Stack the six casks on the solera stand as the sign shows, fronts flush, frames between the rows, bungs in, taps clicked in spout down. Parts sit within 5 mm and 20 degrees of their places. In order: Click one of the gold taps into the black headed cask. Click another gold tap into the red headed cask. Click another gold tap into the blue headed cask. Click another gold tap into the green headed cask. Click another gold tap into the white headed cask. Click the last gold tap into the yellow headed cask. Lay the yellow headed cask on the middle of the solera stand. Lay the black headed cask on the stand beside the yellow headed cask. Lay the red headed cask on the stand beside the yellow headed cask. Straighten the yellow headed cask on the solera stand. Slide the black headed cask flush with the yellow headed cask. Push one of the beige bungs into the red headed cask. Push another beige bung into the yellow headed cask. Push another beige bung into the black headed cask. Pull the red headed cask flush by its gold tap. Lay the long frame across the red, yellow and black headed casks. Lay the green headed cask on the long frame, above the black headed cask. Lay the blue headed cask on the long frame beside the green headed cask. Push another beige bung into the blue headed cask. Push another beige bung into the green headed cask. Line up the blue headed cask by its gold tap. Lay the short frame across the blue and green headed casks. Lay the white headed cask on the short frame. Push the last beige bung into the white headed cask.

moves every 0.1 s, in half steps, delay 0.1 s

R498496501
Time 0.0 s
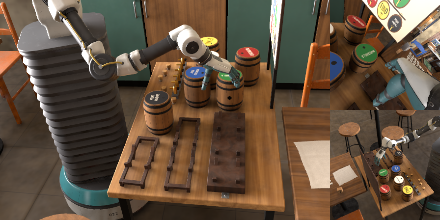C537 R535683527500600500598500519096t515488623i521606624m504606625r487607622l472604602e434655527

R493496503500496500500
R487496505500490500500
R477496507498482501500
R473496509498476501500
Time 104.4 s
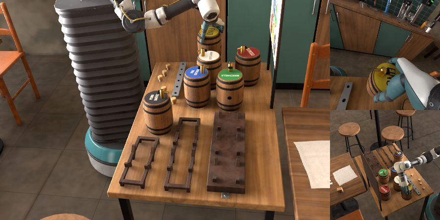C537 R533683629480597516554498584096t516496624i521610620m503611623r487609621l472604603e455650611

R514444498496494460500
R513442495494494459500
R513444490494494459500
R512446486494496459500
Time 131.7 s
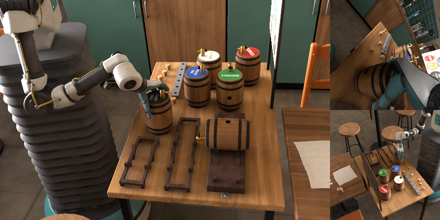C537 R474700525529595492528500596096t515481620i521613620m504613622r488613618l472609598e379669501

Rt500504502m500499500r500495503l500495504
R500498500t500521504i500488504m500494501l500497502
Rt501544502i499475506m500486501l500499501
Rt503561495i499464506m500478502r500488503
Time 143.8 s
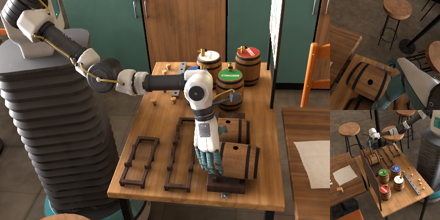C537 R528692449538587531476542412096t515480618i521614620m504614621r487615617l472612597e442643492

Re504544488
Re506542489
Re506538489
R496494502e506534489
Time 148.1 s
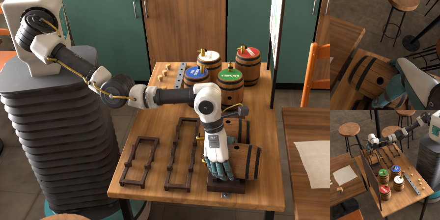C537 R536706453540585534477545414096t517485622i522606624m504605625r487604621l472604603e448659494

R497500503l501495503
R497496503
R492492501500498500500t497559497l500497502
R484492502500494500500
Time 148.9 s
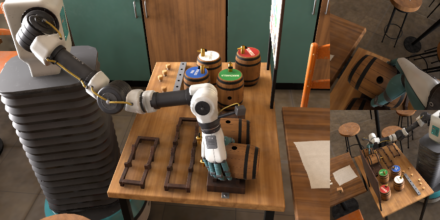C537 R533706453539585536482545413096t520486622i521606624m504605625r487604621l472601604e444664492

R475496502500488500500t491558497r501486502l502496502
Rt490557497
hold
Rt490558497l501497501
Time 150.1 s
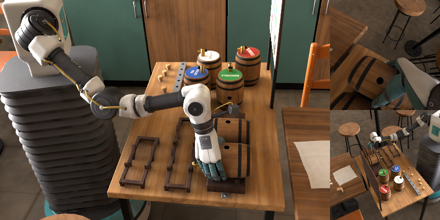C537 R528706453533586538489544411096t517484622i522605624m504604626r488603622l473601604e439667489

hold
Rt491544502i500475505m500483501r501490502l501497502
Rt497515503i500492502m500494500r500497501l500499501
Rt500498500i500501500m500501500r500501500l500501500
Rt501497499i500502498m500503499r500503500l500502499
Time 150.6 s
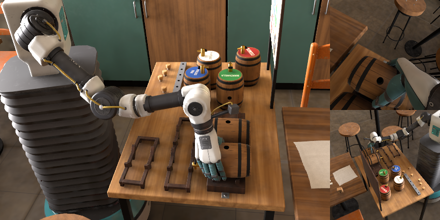C537 R528706453533586538489544411096t516484621i522606624m504605626r488604622l473602604e440667489

Rt500496499i500504497m500505498r500505499l500504498
Rt499496496i499514491m500512493r500511494l500510494
Rt499499496i499516488m500508495r500509495l500507495
Rt497498496i499516488m500505497
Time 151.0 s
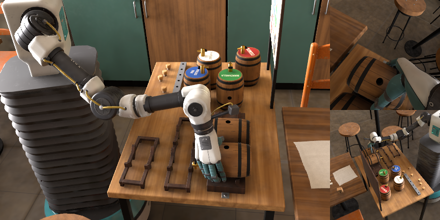C537 R528706453533586538489544411096t518477619i522610622m504610623r488610620l473605602e440667489

Rt496500498i500499499l499504497
R498494505t494501499i500493504
Rt501500499
R498494505t502499499l499503498
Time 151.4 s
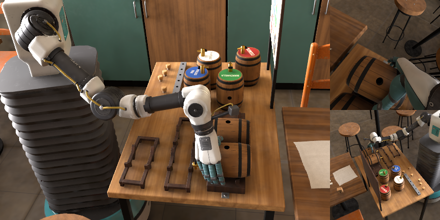C537 R528706453533586538489544411096t512477615i521618617m504615620r488616616l473610598e439667489

Rt499501501i500498501
Rt503502502i500499501
Rt498503502
Rt501501501
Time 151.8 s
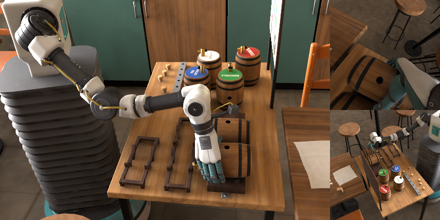C537 R528706454533586538489544411096t513478617i521615619m504615620r488616616l472612596e439667489

Rt503500501
hold
R492484497t502500500
R484462487
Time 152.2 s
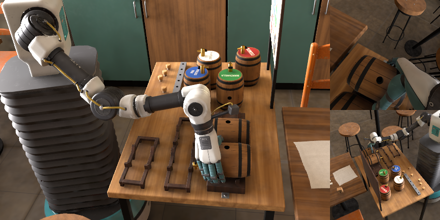C537 R528706454533586538489544411096t515478618i521615619m504615620r488616616l472612596e439667489

R477442477
R473430472
R475434476500496500500i500501500m500501500l500501499
R478444483497492499500
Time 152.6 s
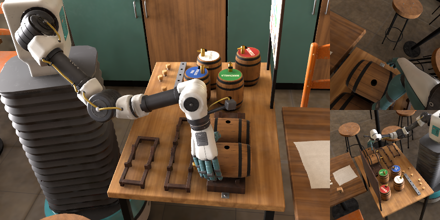C537 R524696449533586538489544411096t515479617i521615619m504615620r488616616l472613596e437665483

R486460493497484499500
R497478503495474498500l499501499
R502484510492466497500
R503486512490462496500
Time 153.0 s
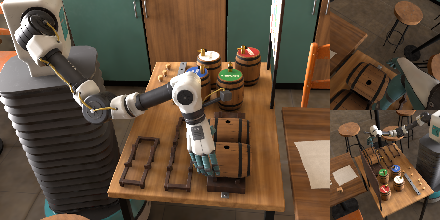C537 R522690448530587540498542409096t515479617i521616619m504616620r488616616l473612597e435664480

R502480510490460496500
R500480511490460498500
R501480513491460495500
R502482514491460495500
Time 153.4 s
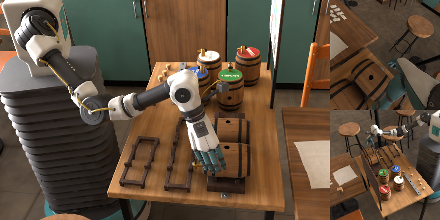C537 R522688450522589541523536410096t515479617i521616619m504616620r488616616l472611598e434665478

R502482514490458496500
R502484514490460496500
R502484514490460496500
R502484514490460496500
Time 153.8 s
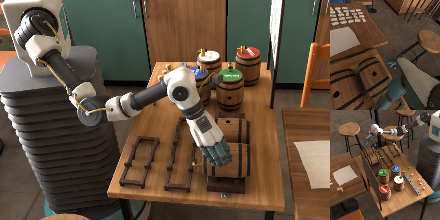C537 R523685452512591539551528419096t515479617i521616619m504616620r488616616l472611598e432665476

R504482514490460496500
R502484514490460496500
R502484514491460495500
R501484517491458495500
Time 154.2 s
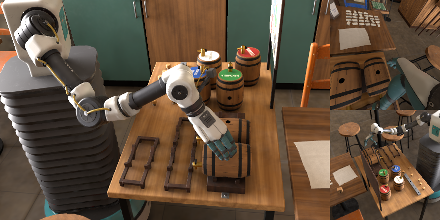C537 R523683454505593536569522431096t515479617i521616619m504616620r488616616l472611598e431664475

R501484517490460496500
R501484517489460494500
R500486515489460494500
R500486515489460494500
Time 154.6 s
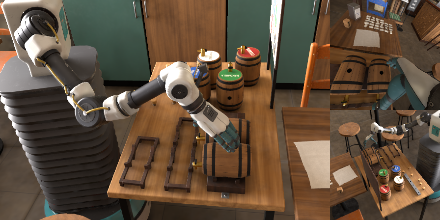C537 R524681457499595530586516451096t515479617i521616619m504616620r488616616l472611598e431663474

R500486515490460496500
R501484517491460495500
R501484517491460495500
R501486517491460493500
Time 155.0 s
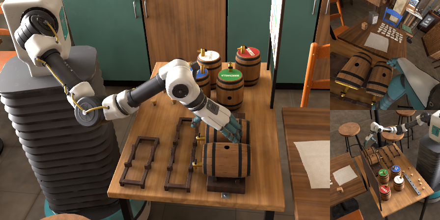C537 R524679459495597522597510479096t515479617i521616619m504616620r488616616l472611598e432661473

R498486516489460494500
R498486516489460494500
R500486515489462494500
R500488515491460493500
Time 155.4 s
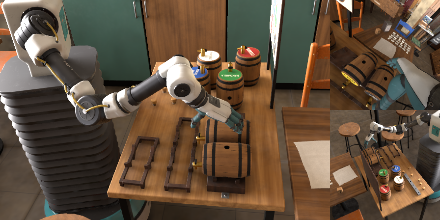C537 R524677462494599514600505502096t515479617i521616619m504616620r488616616l472611597e432661473

R500488515491460493500
R499486513490460491500
R501488513490462491500
R501488513490462491500
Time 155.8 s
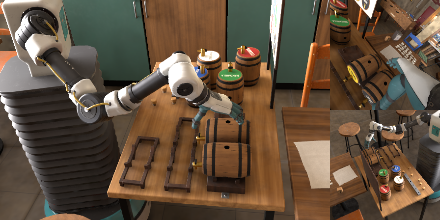C537 R525675464497600506596502528096t515479617i521616619m504616620r488616616l472611597e434659473

R503490512489462494500
R504492509488460492500
R506494504491464493500
R505494502492470492500
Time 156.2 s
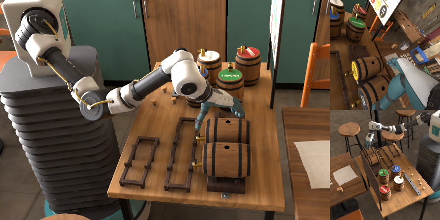C537 R526674465501600498586500552096t515479617i521616619m504616620r488616616l472612597e437657475

R503494501496480495500
R499496503497490497500
hold
hold
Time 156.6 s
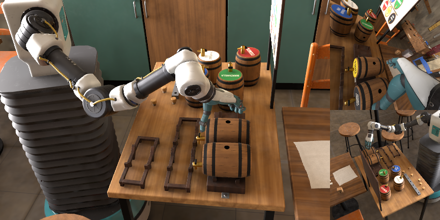C537 R527674465505600495577499564096t515479617i521616619m504616620r488616616l472612597e439655476

hold
B500499502
B500498510
B501497521
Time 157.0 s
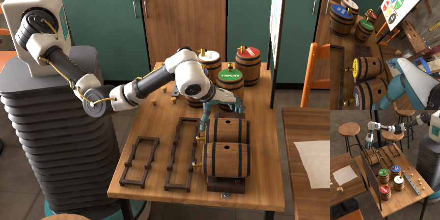C537 R528674466505600495576499565096t515479617i521616619m504616620r488616616l472612597e440655476

B502495534
B502493545
B502491555
R498496501 B503490563
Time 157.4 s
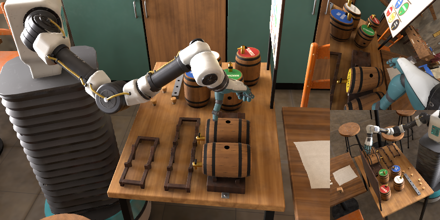C537 R539674481506600496569499572096t515479617i521616619m504616620r488616616l472612597e448655480

B504490570
B504489576
B504488579
B504488581
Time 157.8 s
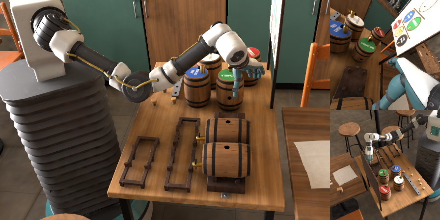C537 R555674513506600497553499585096t515479617i521616619m504616620r488616616l472612597e466655493

B504488582
B504488579
B504488576
B503490570
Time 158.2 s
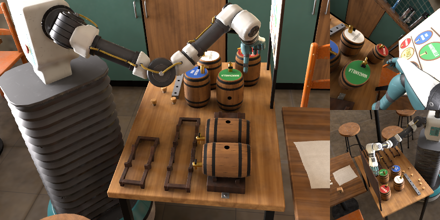C537 R566674552507600498532499595096t515479617i521616619m504616620r488616616l472612597e483655512

B503491563
B503492554
B502493545
B501495534
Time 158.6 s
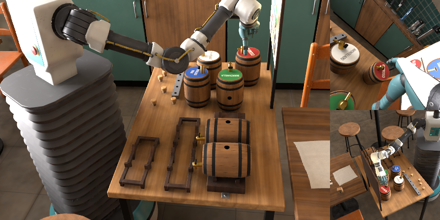C537 R567674583507600500514499599096t515479617i521616619m504616620r488616616l472612597e494655530

B501496523
B500498510
hold
hold
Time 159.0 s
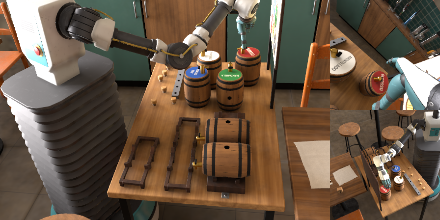C537 R567674592507600500509499600096t515479617i521616619m504616620r488616616l472612597e497655537

hold
hold
hold
R503498503500492496500
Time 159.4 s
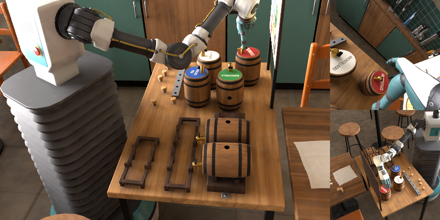C537 R566674592507600500509499600096t515479617i521616619m504616620r488616616l472612597e497655537

R511500506500484494500
R520504511500474489500
R522508512499470487500
R520508511499472487500
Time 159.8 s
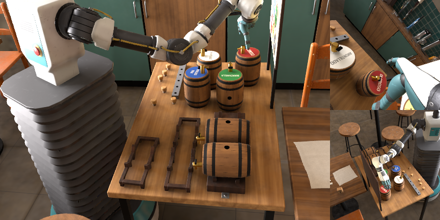C537 R570675593512599501497499600096t515479617i521616619m504616620r488616616l472612597e497653540

R512510508498478490500
R504518505500488494500
R498528501
R497522499
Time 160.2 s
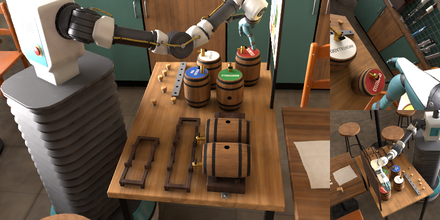C537 R573678595517599503484500599096t515479617i521616619m504616620r488616616l472612597e498649546

R497508499
hold
hold
hold
hold
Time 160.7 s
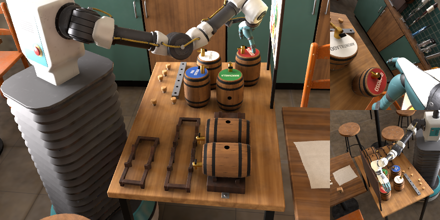C537 R573681595517598503484500599096t515479617i521616619m504616620r488616616l472612597e498650546

R494496500
hold
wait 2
R496518500
R497540499500502500500
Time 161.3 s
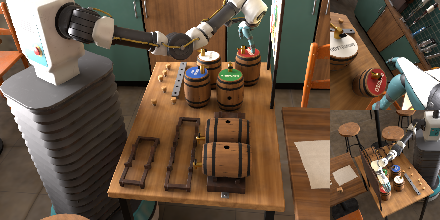C537 R573681595517598503484500599096t515479617i521616619m504616620r488616616l472612597e498650546

R496558500
R497554499
R495556498
R497552497
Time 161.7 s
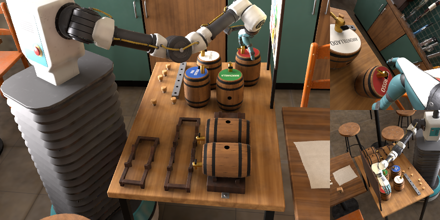C537 R573691595517599503485500599096t515479617i521616619m504616620r488616616l472612597e497653545

R496538500
R496522500
R496506500
hold
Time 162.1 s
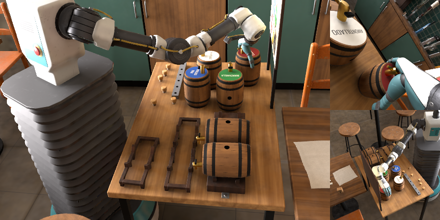C537 R573699595517599503485500599096t515479617i521616619m504616620r488616616l472612597e495655546

hold
Rt500504502i500497501m500494503r500495503l500491506
Rl500490507
Rt500503502i500497501m500495503r500495503
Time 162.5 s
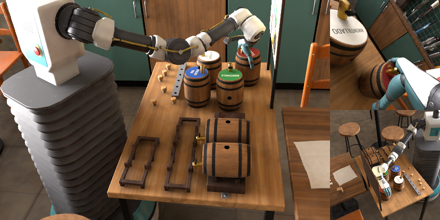C537 R573700595517599503485500599096t515481619i521614619m504612622r488612619l472604602e495655546

Rt500502501i500499500r500495503l500496503
Rt500501501m500500499r500495502l500496502
Rt500502502i500501500m500501499r500495502
Rt500502502r500495501l500502499
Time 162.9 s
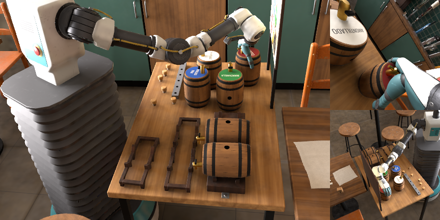C537 R573700595517599503485500599096t515483620i521614619m504612622r488607621l472599605e495655546

Rt500504502r500494500l500506497
Rt500505502r500499500
Rt500505502
Rt500511503i500492503m500497501r500502500
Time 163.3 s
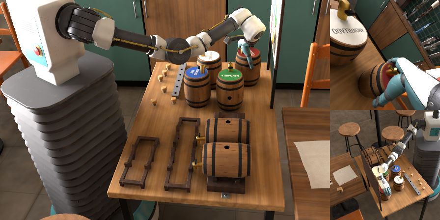C537 R573700595517599502485500599096t515486622i521615619m504612622r487606621l472604602e496655546

R496496500t501535504i499480506m500490502l500499500
Rt502558497i499468507m500483502r500498501l500498501
Rt503562494i499466506m500481502r501489502l499500500
Rm501480501r501488503l499503499
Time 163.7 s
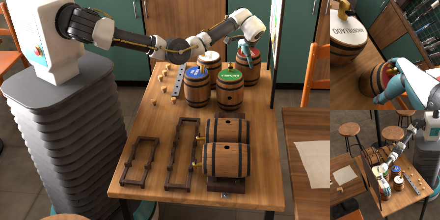C537 R573699595517599503485500599096t516493624i523611621m503611622r487607621l472602603e496655546

Rm502480502r501493502l501502499
Rr502496501l501502499
Rt501559493i496469505r502493502l500498501
Rr502487503
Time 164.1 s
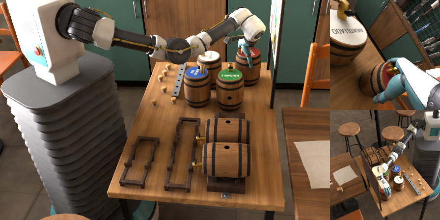C537 R573699595517599503485500599096t516494624i524610621m502612622r486608621l472604602e496655546

Ri496468505m503479502l499500500
R497486497r503486503l501503498
R497460497r503490502
R497432497
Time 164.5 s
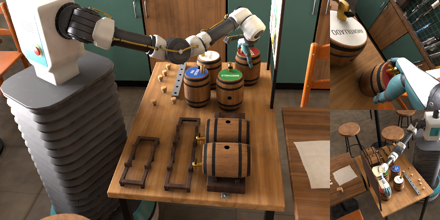C537 R572699595517599502485500599096t516493624i524610621m502612623r486607622l472603603e496655546

R496408500
R484396498499506498500t500558493i495470505r504486503l499501499
R471386499499516498500
R457382496500524496500
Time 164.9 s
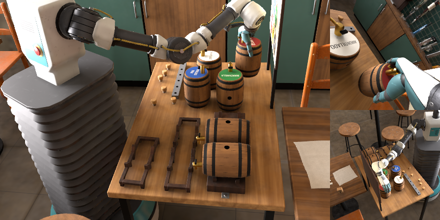C537 R572683595517598502487501599096t517494624i524609622m503612623r486607621l472603603e497653544

R449384493500528496500t499558493i494470504m503478502r504488502
R444384491502528495500
R436384492503530497500
R426392490503532497500
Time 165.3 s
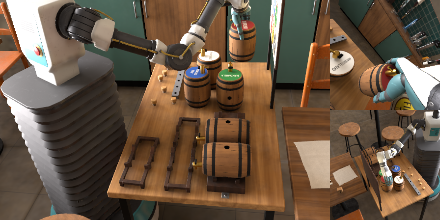C537 R563662593520598499506500600096t515493624i523608622m503611623r486607622l472602604e496656536

R416402490503534497500i494472504m503480501r505491502
R415424488503532497500
R424448489504528498500
R445472493502520499500r504488502
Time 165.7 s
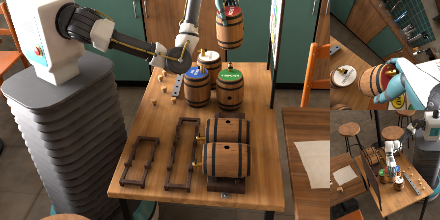C537 R546645591522597496529498596096t515493624i523608622m503611623r487607622l472602604e496657529

R471486497
R489492500500504500500
hold
hold
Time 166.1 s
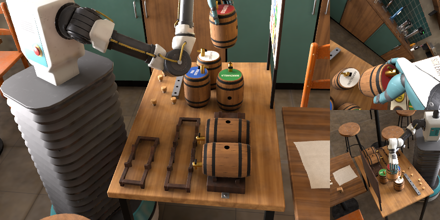C537 R543645590522598495534497594096t515493624i523608622m503610623r487607622l472602604e495658529

hold
Ri494473504m504480502r504489502 B493500500
B481501500
B466502501
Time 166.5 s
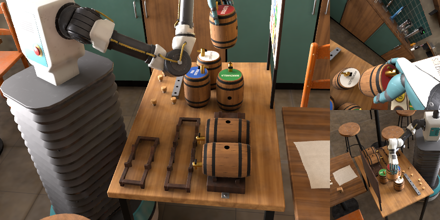C537 R542645589521598495534498594096t515493624i523608622m503611623r487607621l472602604e493658526

B454503501
B444503501
B438503500
R499496503 B435503501
